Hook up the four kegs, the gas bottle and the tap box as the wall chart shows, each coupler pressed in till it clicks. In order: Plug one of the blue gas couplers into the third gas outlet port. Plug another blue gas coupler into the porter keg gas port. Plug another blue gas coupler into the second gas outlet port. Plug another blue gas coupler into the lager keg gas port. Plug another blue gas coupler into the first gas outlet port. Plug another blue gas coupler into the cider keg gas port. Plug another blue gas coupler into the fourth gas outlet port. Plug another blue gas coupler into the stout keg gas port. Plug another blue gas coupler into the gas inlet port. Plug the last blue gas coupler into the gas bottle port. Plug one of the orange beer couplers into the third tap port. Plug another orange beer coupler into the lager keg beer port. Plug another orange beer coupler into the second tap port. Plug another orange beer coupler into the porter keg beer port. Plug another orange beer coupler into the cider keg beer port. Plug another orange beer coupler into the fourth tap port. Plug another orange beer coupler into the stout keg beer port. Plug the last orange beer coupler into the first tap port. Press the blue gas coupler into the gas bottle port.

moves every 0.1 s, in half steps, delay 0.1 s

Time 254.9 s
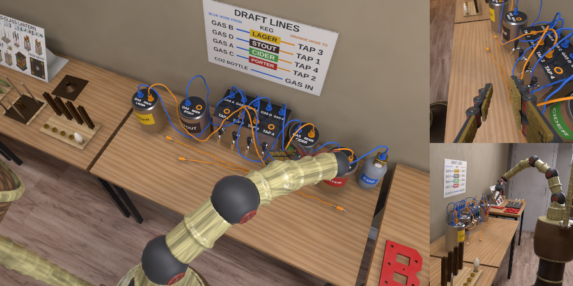C558 R533785406440570539553498585032e497686328

R389490494490416467500
R388494498497416467500
R389498502501416467500
R387500503504416468500
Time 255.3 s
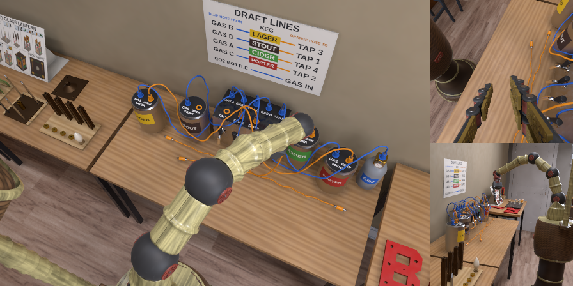C558 R511784404448585499496498600032e481680336

R388502508510418471500
R388506510515418475500
R390510510519418477500
R391514513520418482500
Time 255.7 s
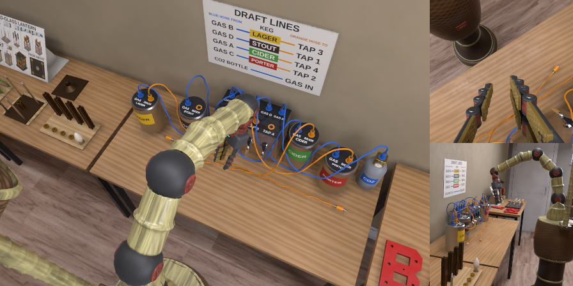C558 R488785406475595481439499579032e461672336

R393518515523418486500
R393524515525418489500
R395528515526418493500
R397534516527416499500
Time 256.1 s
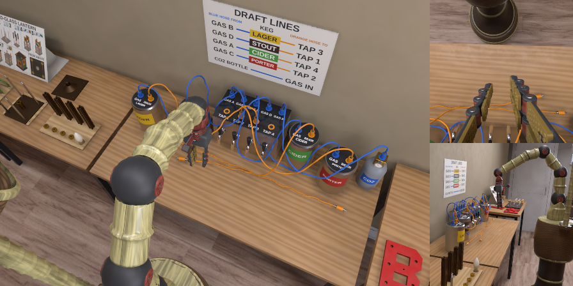C558 R464790409497599488405500530032e445668329

R401542516524416503500
R405548515523416507500
R409558516520416510500
R418568514516416511500
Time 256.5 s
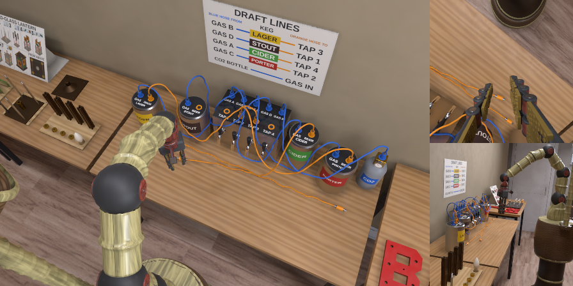C558 R443799413499600505405500469032e438668326

R425582517510416510500
R436596522507414507500
R451608531503418505500
R470614547502428502500
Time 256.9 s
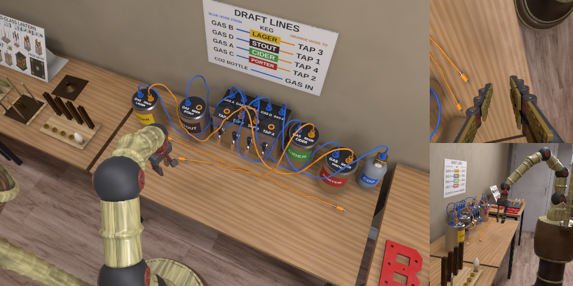C558 R425819418488599507448500414032e434679342

R495608566502448502500
R522594584502472502500
R539570598504490503500
R549544602
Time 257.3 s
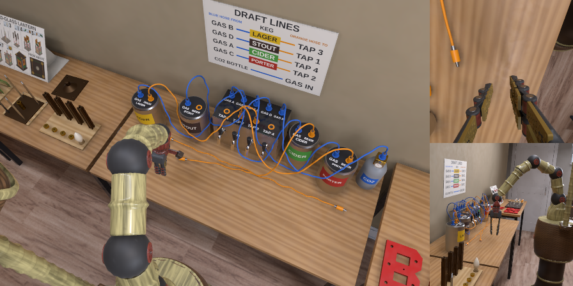C558 R424839431486599502478499402032e434693358

R550522594
R544508576
R531500549
R516498522
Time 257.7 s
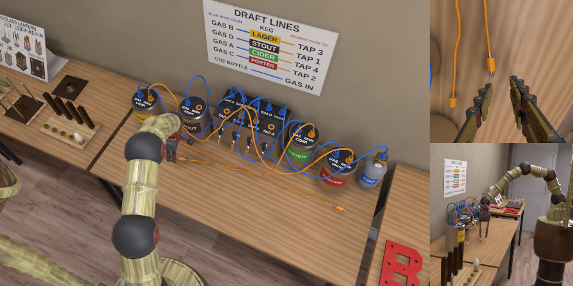C558 R432846451485599502480499402032e439706371

hold
hold
hold
R502496498
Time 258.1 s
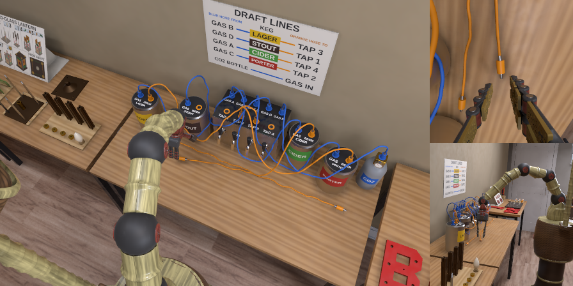C558 R434846453485599503479500402032e440707373

hold
R504496499
R505496497
hold
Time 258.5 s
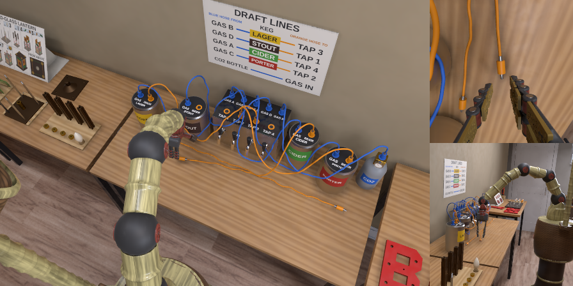C558 R434846454485599503479500402032e440708373

hold
hold
R518510493500498500500
R533526490502496502500
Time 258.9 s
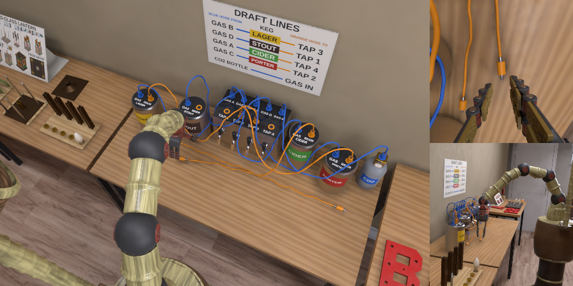C558 R435846454485599503479500402032e440707373

R539536488502496502500
R535534491502496502500
R526528491
R518522493
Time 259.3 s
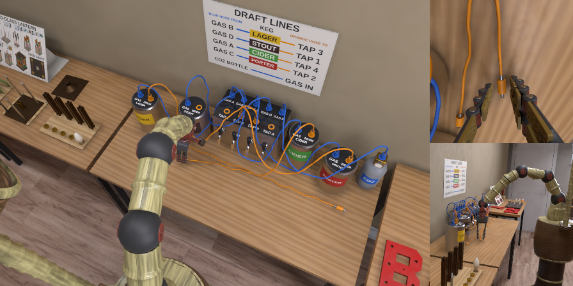C558 R442854452483599503482500402032e445712374

R509512494
R505508495
hold
hold
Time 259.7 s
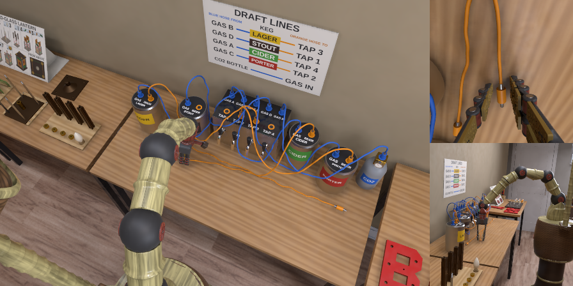C558 R444858451483599503482500402032e446714375

R501496496500500500468
hold
hold
R500496498
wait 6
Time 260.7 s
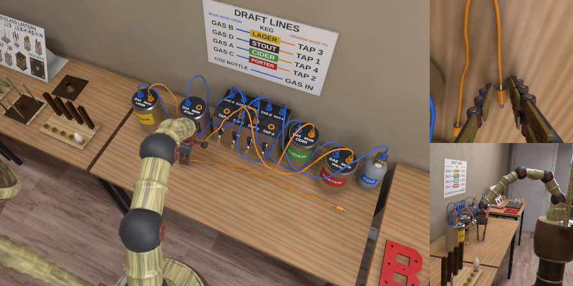C558 R444857451483599503482500402027e446714375

hold
hold
hold
hold
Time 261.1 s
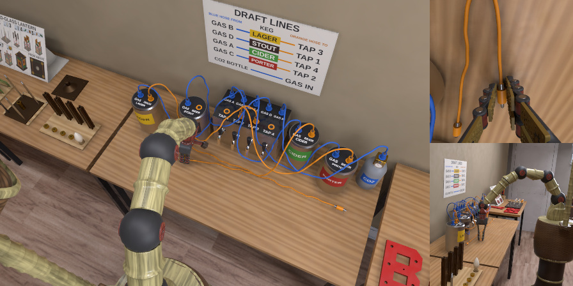C558 R444857451483599503482500402017e446714375

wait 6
R497468487
R489440473
R476420446
R466422417
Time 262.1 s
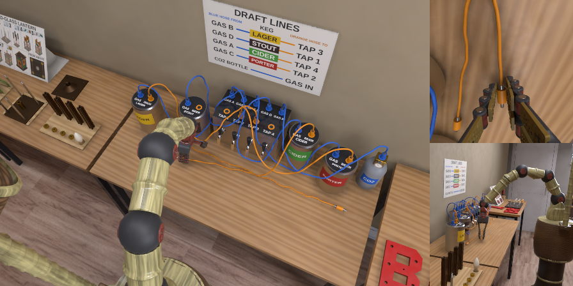C558 R443850448483599504482501402017e444705369

R460426398
R461428392496498497500
R470418396495494485500
R480404406491488472500
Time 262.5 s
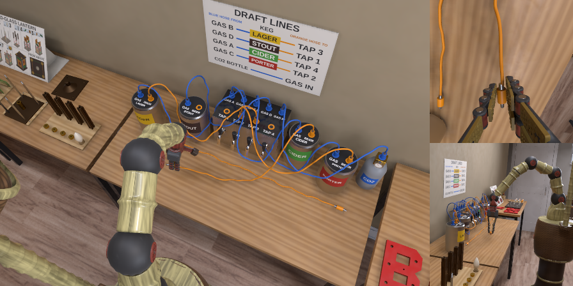C558 R435835427486599504482502402017e438687350

R498388422490482459500
R514376442492478449500
R532372462495474444500
R545374479496474440500
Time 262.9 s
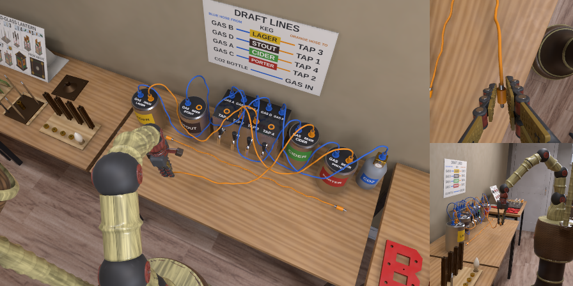C558 R435812412516599501497501400017e430672331

R557382493500476439500
R566386505505476438500
R576396516507474438500
R587402524510472439500
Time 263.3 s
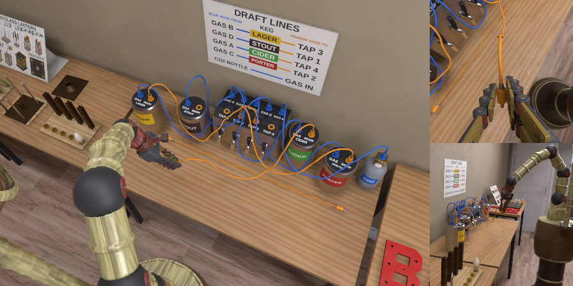C558 R445791411550587507513500401017e428668323

R599414535514472440500
R610422543518474442500
R616434550519474445500
R619442555521474449500
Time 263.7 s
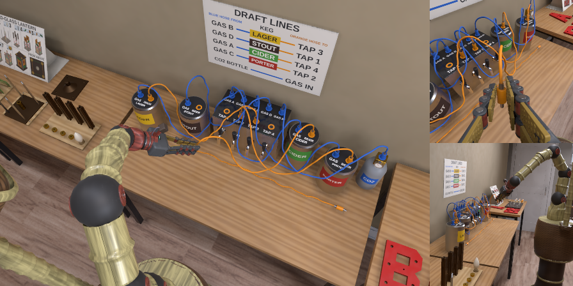C558 R465773418577559526532499405017e429668319

R619454557522476453500
R621462559521476457500
R620474561520478463500
R620482561518478471500
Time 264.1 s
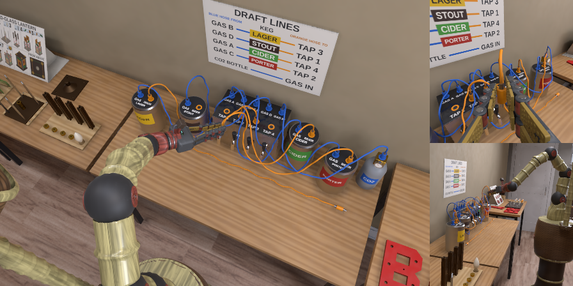C558 R493763432585524548550498413017e436675325

R620494563514482480500
R618508563509486487500
R610534561504490493500
R597562555
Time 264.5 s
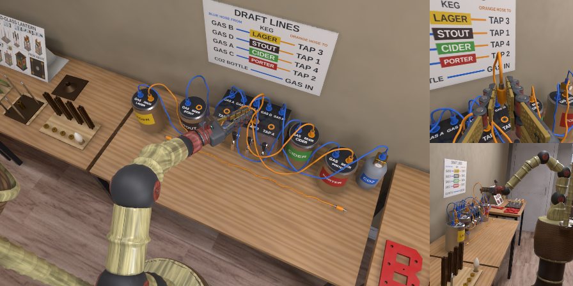C558 R515763444581510558558499419017e444681333

R573592541
R547612528
R524614513502500500500
R511604504
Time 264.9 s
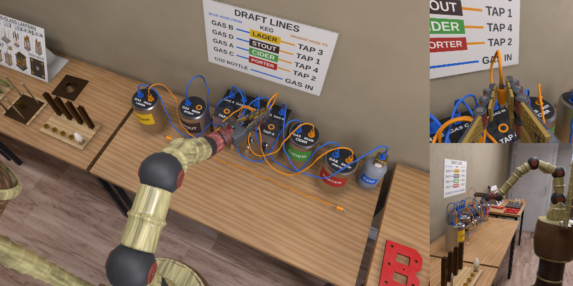C558 R531784455580509559560498420017e456699352

R513574505
R522546511
R529520516
R529508518
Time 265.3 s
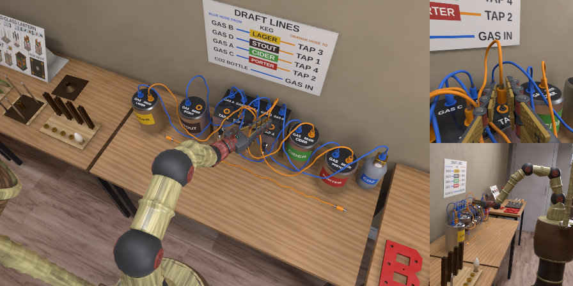C558 R534798457580508559559499420017e459707357

R520498510
R508496502
hold
hold
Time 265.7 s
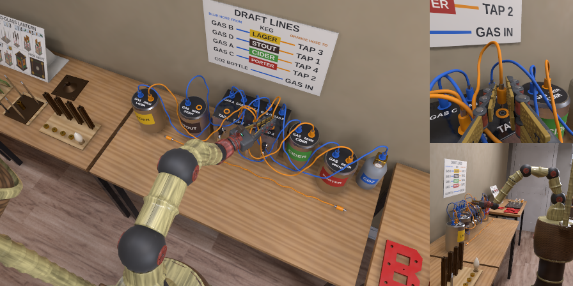C558 R538799460580509559560499420017e461709359

hold
R502506498
R505514497
R503518496
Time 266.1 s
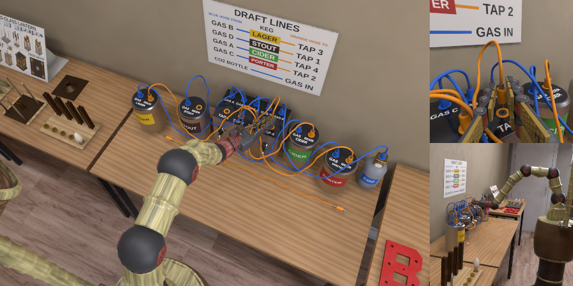C558 R538800460580509559560499420017e461710359

R501514496
R500512498
R501516496
R499522496498500502500
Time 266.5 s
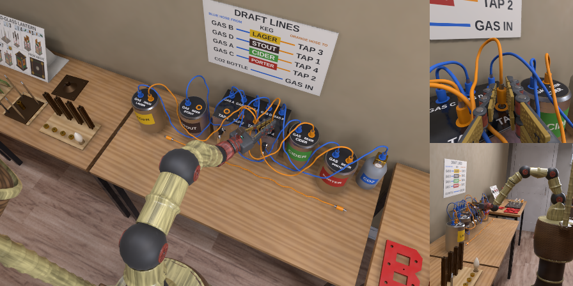C558 R538804459580508559560499420017e462712361

R499530494495500503500
R498532491495500505500
R498538491494498507500
hold
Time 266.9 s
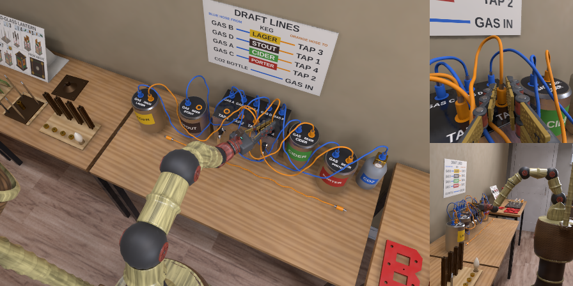C558 R538806459580508559559498420017e462715362

R498528491
R499516494497500504500
R501504496498500502500
R500500498
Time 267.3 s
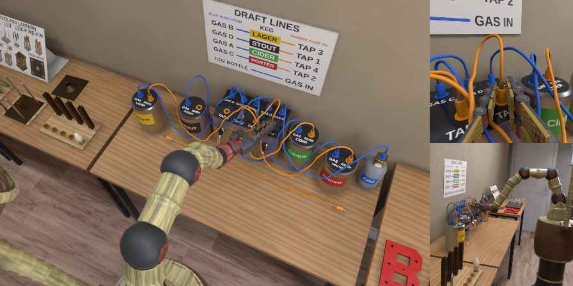C558 R538806459580508560560499420017e462715362

R500500498500500502500
hold
hold
hold
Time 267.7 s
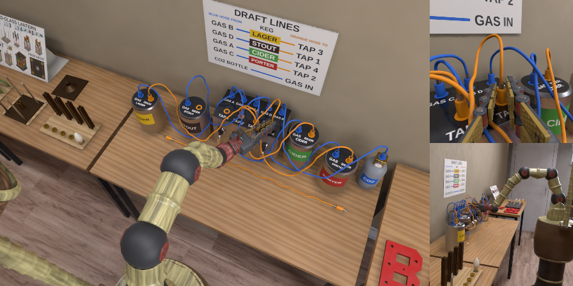C558 R538806459580508559560498420017e462715362

R501500496500500502511
Re498514498
hold
hold
hold
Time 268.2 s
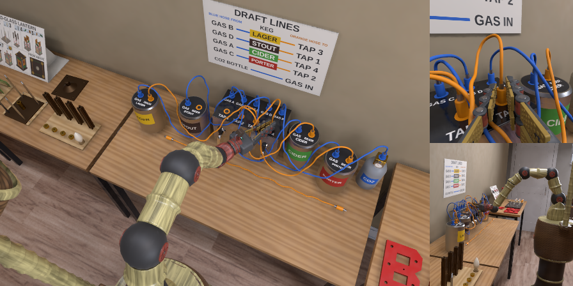C558 R538806459580509559559498420017e462715361

hold
hold
R500494498
hold
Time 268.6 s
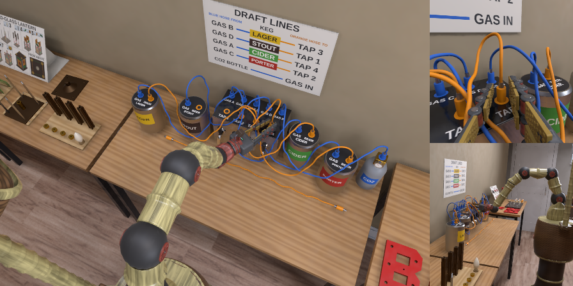C558 R538807459580509559560498420028e462715361

hold
hold
R476488479502500500504
R449480459500500500500
R422464441497502504500
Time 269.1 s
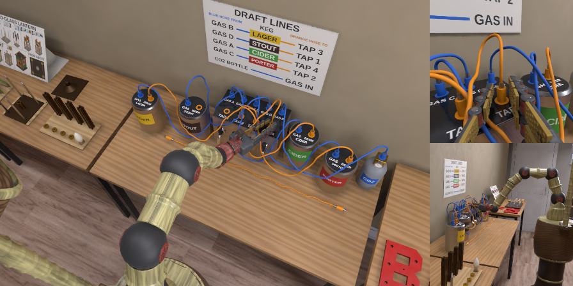C558 R537806458580509559560499420028e461714360

R407454434494504511500
R397444434487510522500
R392444437481516531500
R387444444478522538500
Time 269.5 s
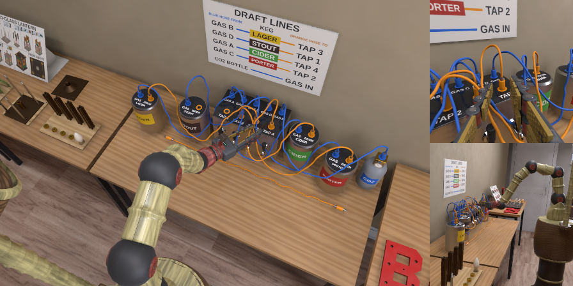C558 R518798445581518556557499418032e449698350

R382450447477524544500
R378456457478526549500
R375462464479528551500
R367472471481528553500
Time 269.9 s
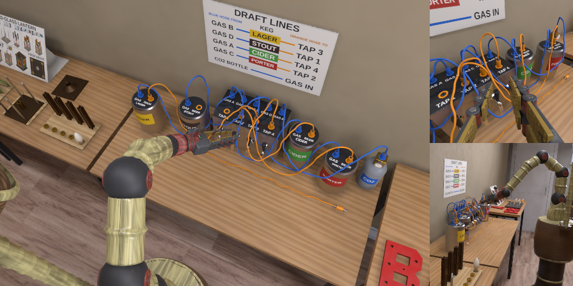C558 R494787434578549538543501410032e437678336

R360480477483528556500
R357488481484530556500
R356496487488530557500
R355506491491528555500
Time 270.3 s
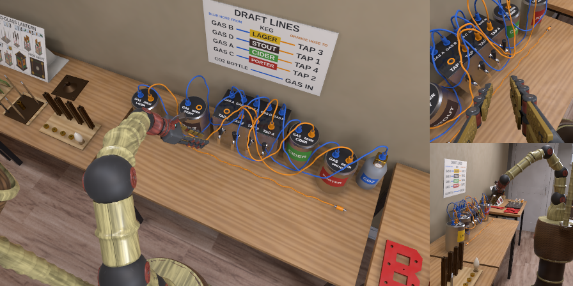C558 R462783429557581514520503402032e430668332

R356514495495528554500
R358524497499530553500
R362534498502530551500
R365548501504530550500
